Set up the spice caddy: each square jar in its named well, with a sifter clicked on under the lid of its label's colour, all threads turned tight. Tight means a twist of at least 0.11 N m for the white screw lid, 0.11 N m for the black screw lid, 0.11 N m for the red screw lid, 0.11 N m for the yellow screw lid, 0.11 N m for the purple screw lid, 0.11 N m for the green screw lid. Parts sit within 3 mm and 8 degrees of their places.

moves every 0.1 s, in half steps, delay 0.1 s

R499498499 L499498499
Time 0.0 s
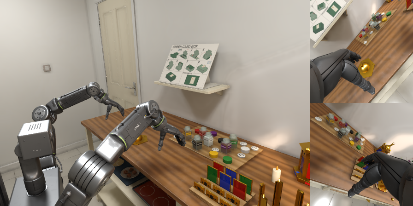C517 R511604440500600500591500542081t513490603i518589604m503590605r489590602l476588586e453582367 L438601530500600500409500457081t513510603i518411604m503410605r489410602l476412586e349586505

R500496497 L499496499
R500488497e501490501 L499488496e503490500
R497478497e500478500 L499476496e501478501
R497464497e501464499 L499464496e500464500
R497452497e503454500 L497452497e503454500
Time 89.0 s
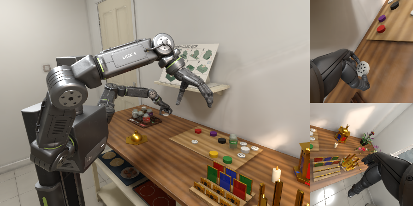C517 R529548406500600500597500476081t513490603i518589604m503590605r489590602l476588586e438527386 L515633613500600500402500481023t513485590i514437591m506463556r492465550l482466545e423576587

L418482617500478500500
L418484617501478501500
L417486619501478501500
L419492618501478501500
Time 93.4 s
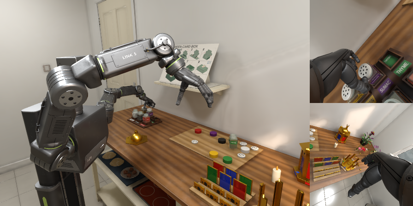C517 R529548406500600500597500476081t513490603i518589604m503590605r489590602l476588586e438527386 L485634657500600500411500455030t513490591i513431592m506464562r492466553l482466547e420584588

Lt500498500i500503500r500501502l500501503
Lt501492500i501508500
Lt501491500
Lt500497499i500503499m500500499
Lt500502500i500502500m499500500
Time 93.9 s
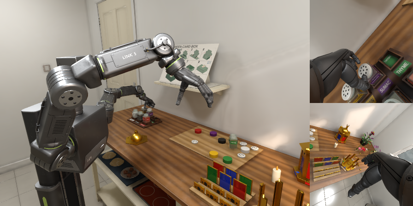C517 R529548406500600500597500476081t513490603i518589604m503590605r489590602l476588586e438527386 L485634657500600500411500455021t513484591i514437592m506464562r492467555l482467550e420584588

Lt500501500i500505500
Lt500499500m500500501
Lt500496500
Lt501495500i500501500
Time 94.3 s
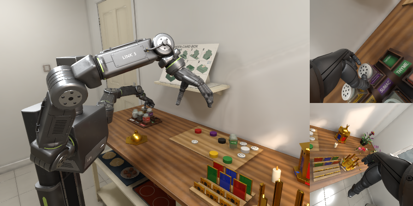C517 R529548406500600500597500476081t513490603i518589604m503590605r489590602l476588586e438527386 L485634657500600500411500455018t513483590i514442592m505464562r492467555l482467550e420584588

hold
Lt500499499i500503499m500500499
Lt500501500i500501500m500499500
L497500497t500500499i500502500
Lt501496499i501504499m500500498r500499499l500500499
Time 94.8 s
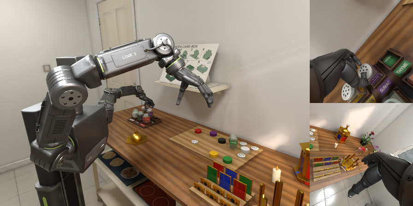C517 R529548406500600500597500476081t513490603i518589604m503590605r489590602l476588586e438527386 L485634657500600500411500455013t514480590i514444591m505464562r492467555l482467550e420584588

Lt500499500i500500499m500501500r499500500l501500500
L497500500t500499501i500498500
L497502500m500500501r500500501l500500501
L499510499
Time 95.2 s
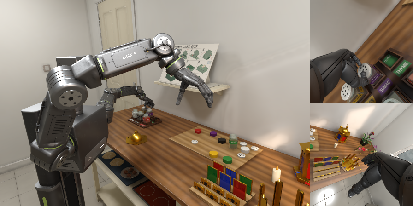C517 R529548406500600500597500476081t513490603i518589604m503590605r489590602l476588586e438527386 L485635657500600500411500455011t514478590i515445591m505464562r491466555l482467550e420584588

L497516497
L497522497
L499530499t500501501i499500502
L500534500
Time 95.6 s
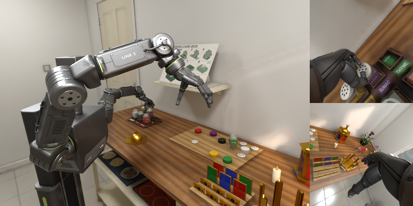C517 R529548405500600500597500476081t513490603i518589604m503590605r489590602l476588586e438527386 L484635657501600500411501455011t514477589i515443590m505464562r492466555l482467550e420585588

L500536500t501499501i500501501
L501536501t501496500i500504500m500500498r500500498l500500498
L501536501t502493500i501507500m500500497l501500498
Lr500500497
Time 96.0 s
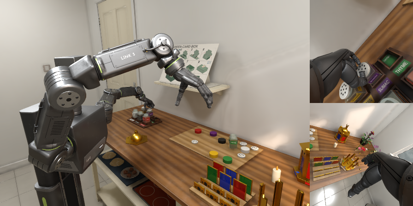C517 R528548404500600500597500476081t513490603i518589604m503590605r489590602l476588586e438527386 L484636657501600500411501454010t513475587i514442588m505464562r492466555l482467550e421586589

Lm500500497l501500498
Lr500500498
hold
L500512500t501499502i500504502m500500499r500500499l500500499
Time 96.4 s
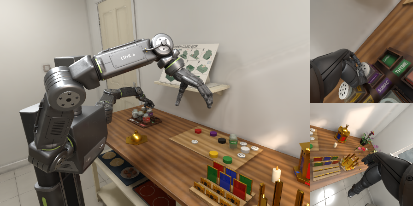C517 R528548404500600500597500476081t513490603i518589604m503590605r489590602l476588586e438527386 L484636657502600500411502454006t513472586i515444587m505464558r492466552l483467547e421586589

L500478497t500508505i499497504m500500501r500500501l500500501
L503454486500504503500t499515506i498488505m500500504r500500503l500500502
L514442468500506503500t498519505i498485503m500500505l500500503
L527444441500512500500t500514501i499489501
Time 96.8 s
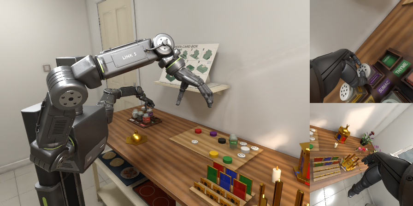C517 R529548406500600500597500476081t513490603i518589604m503590605r489590602l476588586e438527386 L485634657500600500411500455013t513478590i514441591m505464559r492466553l482467548e419584588

L545460411500518500500t500507500r500500502
L560480394500524500500
L567496384500526500500
L571506380499528499500
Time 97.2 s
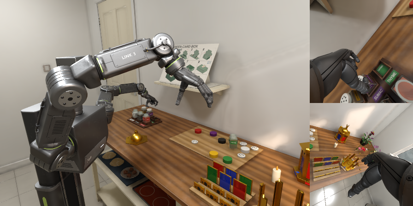C517 R529548405500600500597500476081t513490603i518589604m503590605r489590602l476588586e438527386 L491627645499600500407500463032t513491592i513430592m505464562r492466556l482467550e415579587

L571512377499528499500e511486500
L571516377499528499500
L570522379499528499500
L570524379499528499500
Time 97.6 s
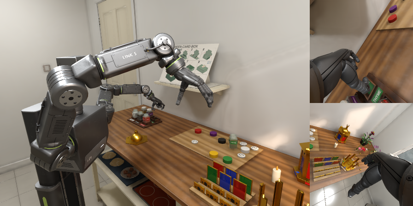C517 R529548406500600500597500476081t513490603i518589604m503590605r489590602l476588586e438527386 L504629625499600501403500478032t513491592i513430592m505464562r492466556l482467550e416576587

L571526380499528499500
L570526379499528499500
L570526379499528499500
L570524379500528500500
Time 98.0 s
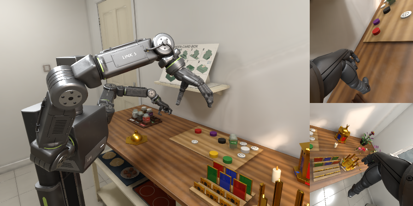C517 R529548406500600500597500476081t513490603i518589604m503590605r489590602l476588586e438527386 L516633606500600501400500494032t513491592i513430592m505464562r492466556l482467550e422577588

L568524380500528500500
L570524379500528500500
L568526380499526499500
L570524382499526499500
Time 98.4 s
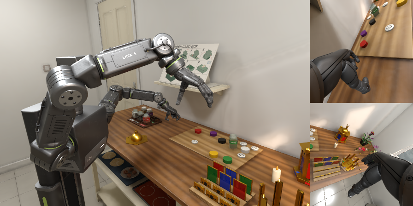C517 R529548406500600500597500476081t513490603i518589604m503590605r489590602l476588586e438527386 L529637586500600501400499510032t513491592i513430592m505464562r492466556l482467550e432580588

L570524382499526499500
L570524382499528499500
L570524379500528500500
L568524380500528500500
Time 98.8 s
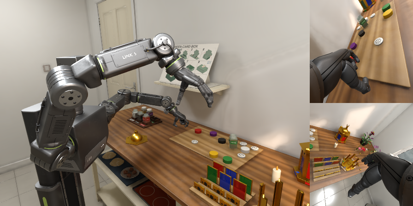C517 R529548406500600500597500476081t513490603i518589604m503590605r489590602l476588586e438527386 L541642567500600500403500525032t513491592i513430592m505464562r492466556l482467550e446588586

L568524383500526500500
L560526394499524499500
L549528412500520497500
L534536437500514497500
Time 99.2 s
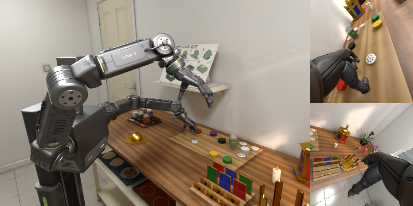C517 R529548406500600500597500476081t513490603i518589604m503590605r489590602l476588586e438527386 L553646548499600500408499540032t513491592i513430592m505464562r492466556l482467550e461597580

L518546464
L508546482
L502538493
L500524497
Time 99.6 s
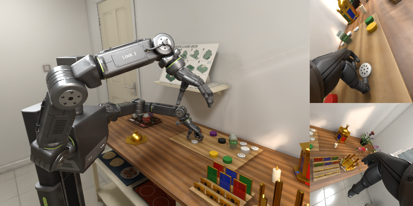C517 R529548406500600500597500476081t513490603i518589604m503590605r489590602l476588586e438527386 L558654540500600500411500545032t513491592i513430592m505464562r492466556l482467550e468602576

L497512500500500500500
hold
hold
L499506499
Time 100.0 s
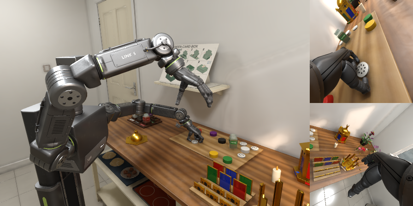C517 R529548405500600500597500476081t513490603i518589604m503590605r489590602l476588586e438527386 L558656540500600500411500545032t512491591i513429592m505464562r492466556l482467550e468603576

Lt501501500
Lt501498499i500504500
Lt501492499i501509500
Lt501489499i501512500
Lt502488500i502512501
Lt501495501i500503501
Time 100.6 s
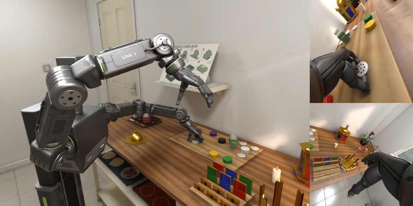C517 R529548406500600500597500476081t513490603i518589604m503590605r489590602l476588586e438527386 L558656539500600500411500545023t513486590i513436591m505464562r492466556l482467550e468603575

Lt500500499i500502499m500500498r500500498l500500499
L493504501m500500497l500500498
L491490505r500500497
L485472514500498500500t500498500i500504500m500500497l500500498
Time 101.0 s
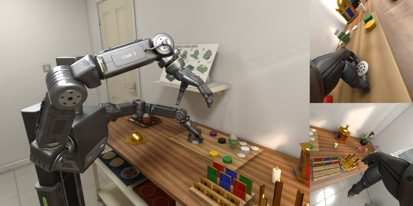C517 R529548406500600500597500476081t513490603i518589604m503590605r489590602l476588586e438527386 L558656539500600500411500545023t513485590i513436591m505463561r492466554l482467549e468603576

L468460536500494500500m500500497r500500498l500500498
L447456558500488500500
L427460580500484500500t500497500i500504500m500500498r500500498l500499498
L415464594500482500500
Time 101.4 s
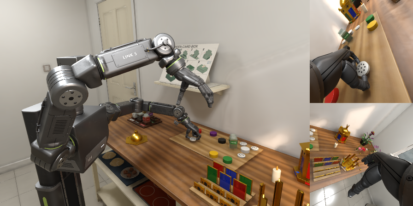C517 R529548406500600500597500476081t513490603i518589604m503590605r489590602l476588586e438527386 L554652544500600500409500542023t513485590i513437591m505463557r492466552l482467546e463599579

L409466602500480500500
L407466605501480501500t500497499r499499499
L405466606501480501500e396436524
L405466606500480503500
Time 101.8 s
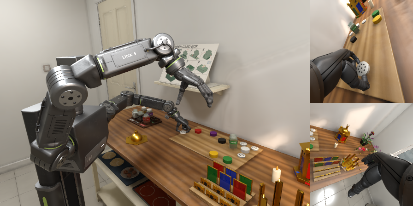C517 R529548406500600500597500476081t513490603i518589604m503590605r489590602l476588586e438527386 L540646560501600500405501532023t513485591i513437592m505463556r492466550l482466545e447588586

L405466606499480501500
L405466606499480501500
L408466606500480500500
L408466606500480500500
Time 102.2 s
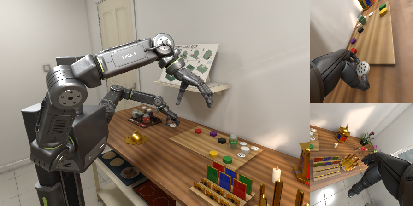C517 R529548406500600500597500476081t513490603i518589604m503590605r489590602l476588586e438526386 L524641578500600500402500521023t513485590i513437592m505463556r491466550l482466545e430578588

L408466606500480500500
L407466605501478501500
L407466605501478501500
L407466605501480501500
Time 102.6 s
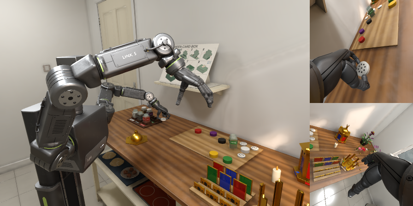C517 R529548406500600500597500476081t513490603i518589604m503590605r489590602l476588586e438527386 L509635596501600500400501510023t513485590i513437592m505463556r491466550l482466545e415574586

L406472608500480500500
L405478606500480500500
L405486606500480500500
L405490606501480501500
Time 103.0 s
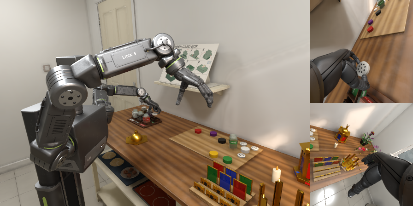C517 R529548406500600500597500476081t513490603i518589604m503590605r489590602l476588586e438527386 L494631614501600500400501498023t513485590i513437592m505463556r491466550l482466545e404574584

L405492609501478501500
L405494609501478501500
L404496608500478500500
L405498606500480500500i501504498
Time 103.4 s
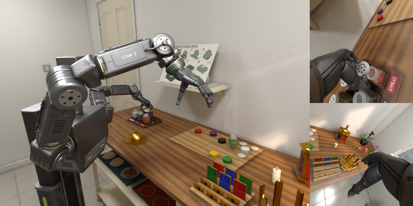C517 R529548406500600500597500476081t513490603i518589604m503590605r489590602l476588586e438527386 L478629632500600500401500486023t513485590i513437592m505463556r491466550l482466545e399577583

L407502605501480501500
L412506599501480501500
L427512583501484501500
L444516564501488501500
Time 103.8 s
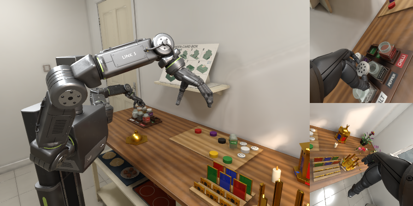C517 R529548406500600500597500476081t513490603i518589604m503590605r489590602l476588586e438527386 L462630649500600499403500474022t513485590i514437591m505463556r491466550l482466545e400582584

L464518540501492501500
L480518522
hold
hold
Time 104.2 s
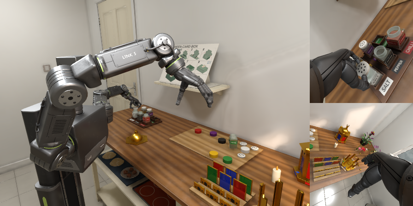C517 R529548406500600500597500476081t513490603i518589604m503590605r489590602l476588586e438527386 L455633658500600499405500469022t513485590i514437591m505463556r491466550l482466545e404586585

hold
hold
L496500501
L494502505
L493504504
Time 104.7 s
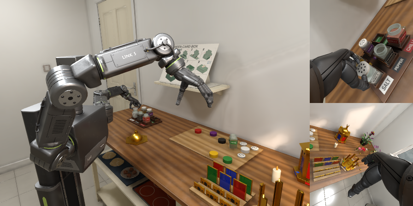C517 R529548406500600500597500476081t513490603i518589604m503590605r489590602l476588586e438527386 L454634659500600500405500469022t513485590i514437591m505463556r491466550l482466545e404586585

L496506501
L497508500
L499510499
L499510499
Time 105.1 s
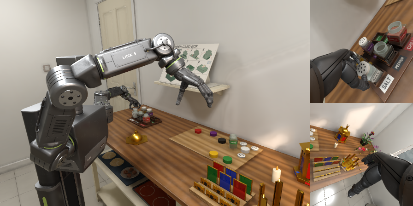C517 R529548406500600500597500476081t513490603i518589604m503590605r489590602l476588586e438527386 L454635659500600500405500469022t513485590i514437591m505463556r491466550l482466545e405587586

L497508497
L497506497
L497504497
hold
